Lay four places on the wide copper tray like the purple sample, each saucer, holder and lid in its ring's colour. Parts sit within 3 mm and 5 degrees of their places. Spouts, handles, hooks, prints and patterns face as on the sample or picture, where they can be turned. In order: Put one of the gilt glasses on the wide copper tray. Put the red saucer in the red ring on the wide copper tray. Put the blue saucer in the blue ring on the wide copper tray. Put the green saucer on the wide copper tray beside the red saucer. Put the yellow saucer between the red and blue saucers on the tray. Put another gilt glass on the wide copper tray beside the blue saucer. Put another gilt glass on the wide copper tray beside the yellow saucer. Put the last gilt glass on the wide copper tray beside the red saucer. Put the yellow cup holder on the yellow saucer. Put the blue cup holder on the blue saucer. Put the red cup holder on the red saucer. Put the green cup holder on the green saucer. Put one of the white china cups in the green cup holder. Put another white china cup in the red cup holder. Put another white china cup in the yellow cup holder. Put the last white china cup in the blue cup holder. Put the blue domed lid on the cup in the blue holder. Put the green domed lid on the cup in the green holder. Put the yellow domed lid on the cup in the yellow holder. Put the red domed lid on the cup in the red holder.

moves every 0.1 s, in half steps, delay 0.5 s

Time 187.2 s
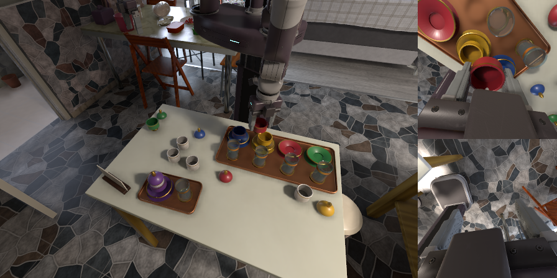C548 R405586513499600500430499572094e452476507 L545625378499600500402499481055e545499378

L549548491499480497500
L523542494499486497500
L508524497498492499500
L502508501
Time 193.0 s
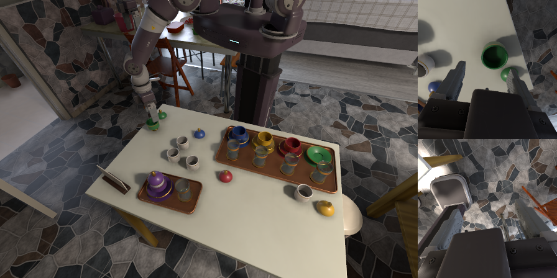C548 R405586513499600500430499572094e452476507 L436634409501600500447500585074e485530419

hold
L503504499
L504524502
L503544504
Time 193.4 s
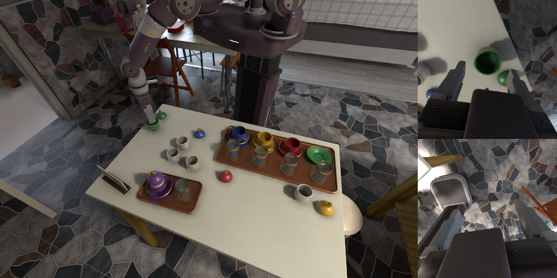C548 R405586513499600500430499572094e452476507 L432636410500600500452500588074e484534419

L501546503
L502540501
L503532499
L503522499
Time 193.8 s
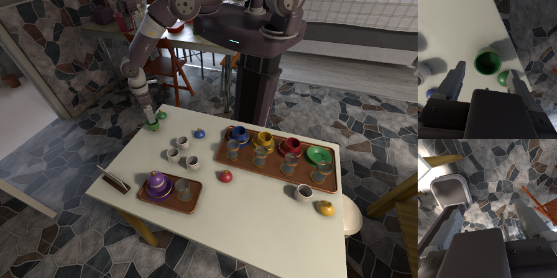C548 R405586513499600500430499572094e452476507 L432637410500600500452500588074e484534419

L503510499
hold
hold
hold
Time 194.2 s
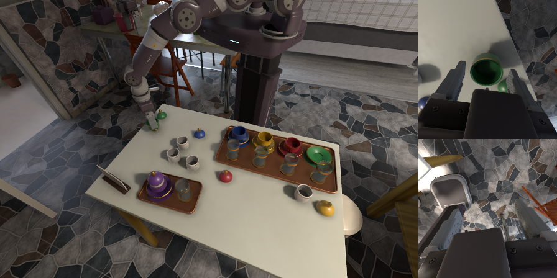C548 R405586513499600500430499572094e452476507 L432646410501600501452500588074e484545420

L504498502500500500472
hold
hold
L503498499
hold
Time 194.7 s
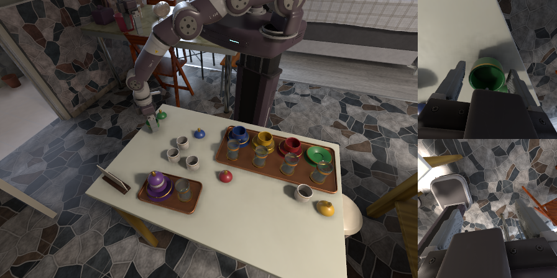C548 R405586513499600500430499572094e452476507 L432650410500600500452500588074e484548420

hold
L504476500499496502500
L508450497499490502500
L526426493500482500500
L548416489501474498500
L574426482501470498500
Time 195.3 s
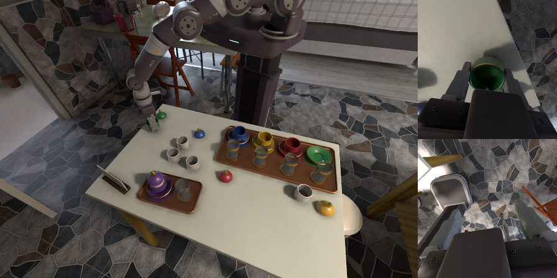C548 R405586513499600500430499572094e452476507 L432650410500600500452500588056e484548420

L596448475499468497500
L607468471499466497500
L611484471501466498500
L611494471501468498500
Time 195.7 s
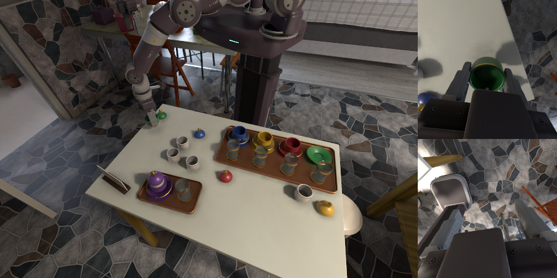C548 R405586513499600500430499572094e452476507 L433643410499600500448500585056e484535419

L613496472499468497500
L613496472499468497500
L611498471501468498500
L614498471501468498500
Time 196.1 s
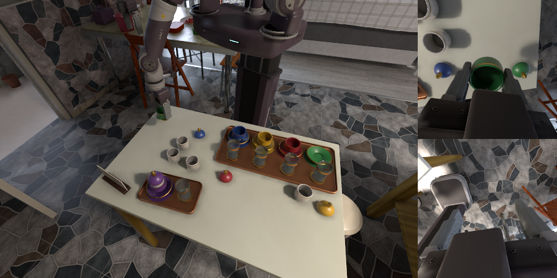C548 R405586513499600500430499572094e452476507 L453629405499600500427499569056e491514415

L614498471498468499500
Re500502500 L612500470498468499500e536486447
Re500504500 L611500471501468498500e540490440
L610498473501468498500
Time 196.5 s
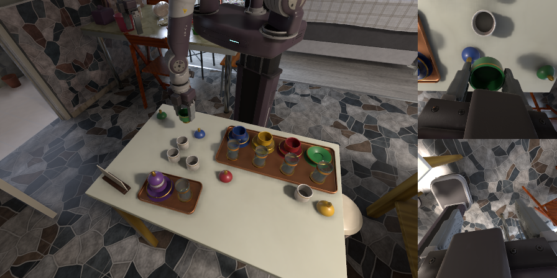C548 R405586513500600500430499572094e452476507 L476628398499600500413499549056e500506408

L610498473500466500500
L612498474500466500500
L612500474501468498500
L610500473499468497500
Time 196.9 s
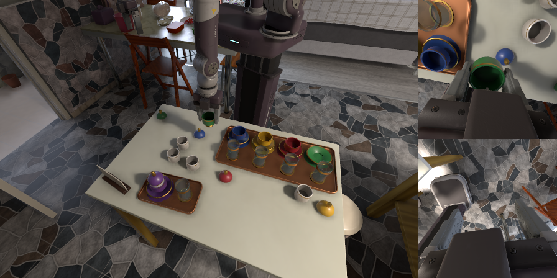C548 R405586513500600500430500572094e452476507 L497628392499600500404499530056e509502398

L608498472499468497500
L608498472498468499500
L608500472499468497500
L608500472499468497500
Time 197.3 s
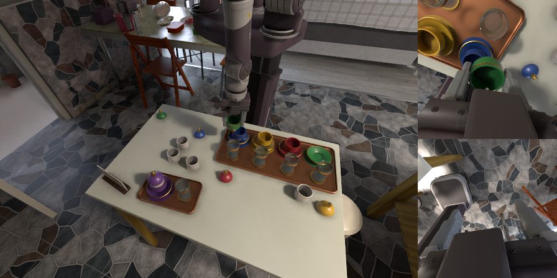C548 R405586513499600500430499572094e452476507 L524628385499600501400499502056e524502384

L607500471499468497500
L607500471501468498500
L608500470501468498500
L608504470499468497500
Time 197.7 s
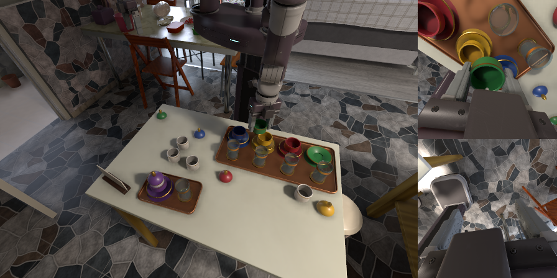C548 R405586513499600500430499572094e452476507 L548628379499600500402499478056e548502375

Re500498500 L608508470498466499500e572516530
Re500496500 L603518470498468499500e565528527
L591528475500470500500
L566536484501476498500
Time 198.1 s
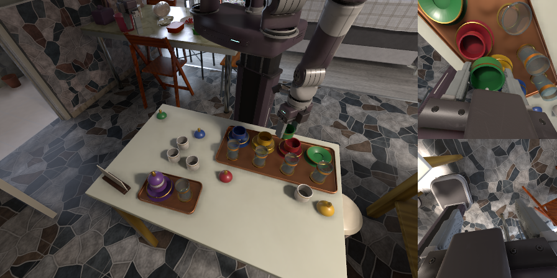C548 R406586513499600500430499572094e452476507 L572628372499600500411499455056e572502373

L539538491499482497500
L515524497
hold
L500498500
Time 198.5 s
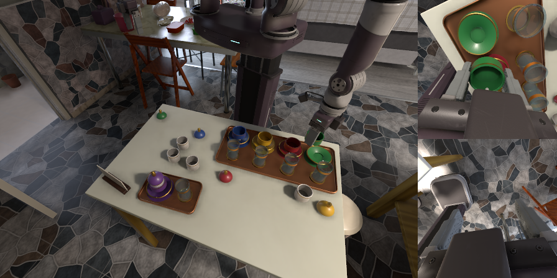C548 R406586513499600500430499572094e452476507 L595631366499600500424499435056e589505378

hold
L500502500
L499518502
L500534504
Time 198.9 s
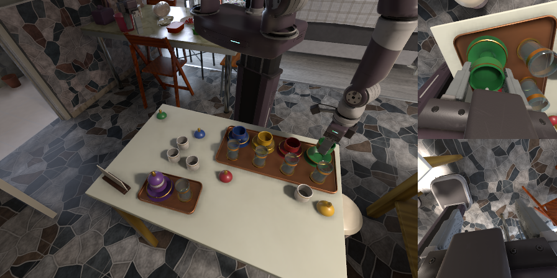C548 R406585513499600500430499572094e452476507 L605638363500600500433500425056e596513377

L500536504
L498528504
L499518502
L499510502
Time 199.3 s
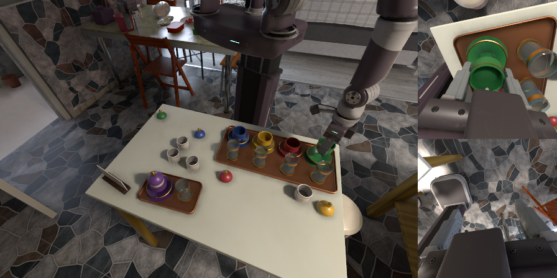C548 R406586513499600500430499572094e452476507 L605638363500600500433500425056e596513377

L499504502
hold
hold
L500500500500500500519
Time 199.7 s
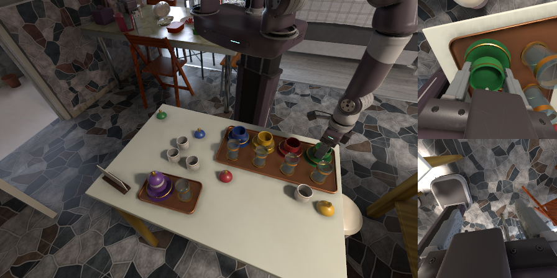C548 R406585513499600500430499572094e452476507 L605646364500600500433500425056e597520375

hold
L500500500
hold
hold
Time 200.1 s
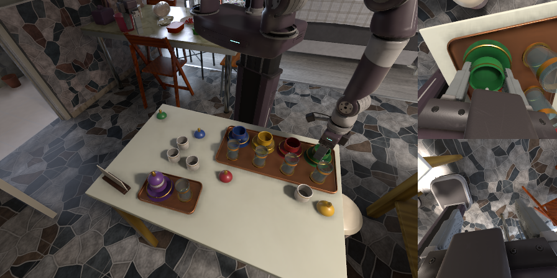C548 R406586513499600500430499572094e452476507 L605647364500600500433500425056e597522375

hold
hold
L499498502
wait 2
L499500502
hold
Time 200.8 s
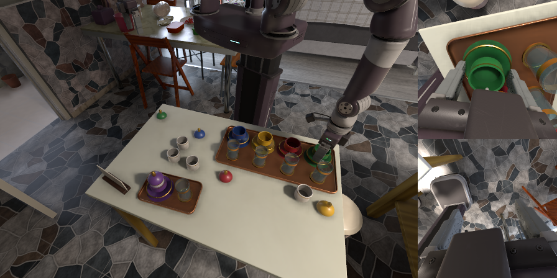C548 R406586513499600500430499572094e452476507 L604647364500600500433500425075e597522375

hold
L500478500
L498458499
L491440491500506500500
L483432476500514500500
L468446452502520501500
L454472432501522503500
L446490421499522502500
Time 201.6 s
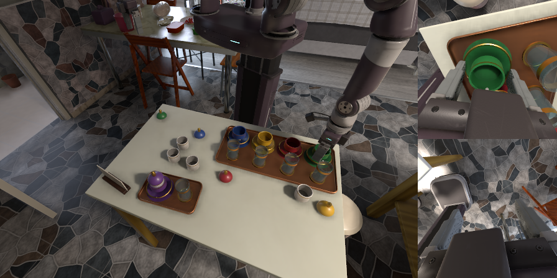C548 R406586513499600500430499572094e452476507 L604645364500600500433500425075e597520375

L445498418500522500500
L447502419500522500500
L447504419499522502500
L447508423499522502500
